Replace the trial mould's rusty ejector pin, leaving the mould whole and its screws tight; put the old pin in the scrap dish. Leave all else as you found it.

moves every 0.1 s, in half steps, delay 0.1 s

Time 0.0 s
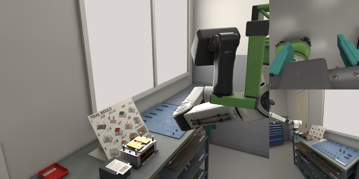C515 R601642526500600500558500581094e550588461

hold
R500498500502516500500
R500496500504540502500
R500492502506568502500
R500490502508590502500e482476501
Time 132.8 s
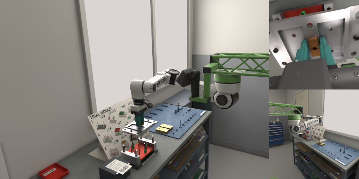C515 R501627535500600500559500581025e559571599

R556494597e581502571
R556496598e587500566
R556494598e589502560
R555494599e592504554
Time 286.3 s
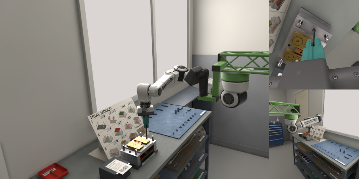C515 R509636543500600500600500498004e573567599

hold
R500502500500504500500
hold
hold
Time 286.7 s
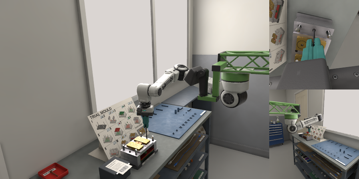C515 R509636542500600500597500476004e573565599

R500494500
R500488500500490500500
R501486499500450500500e501500501
R501490499500406500500e501508504
R500494500500384500500e499520507
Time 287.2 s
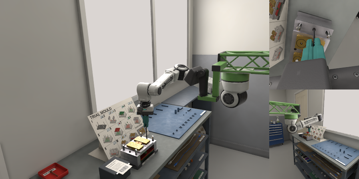C515 R509634542500600500600500490004e573565599

R501498501500380500500
R500500500500380500500e497530509
R500500500501378501500
R500498500500378500500e499520504
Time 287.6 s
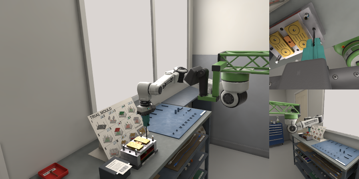C515 R509634543500600500572500569004e573570601

R501500501501380499500
R500500500500380500500e497520503
R500500500500378500500
R500500500500378500500e496522501
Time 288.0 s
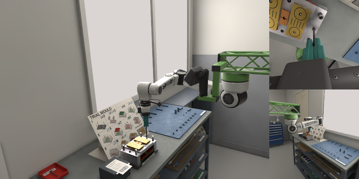C515 R509634543500600500492500600004e572575602

R500498500500380500500
R500498500500380500500e499516501
R500500500500378500500
R500500500500378500500e497516500
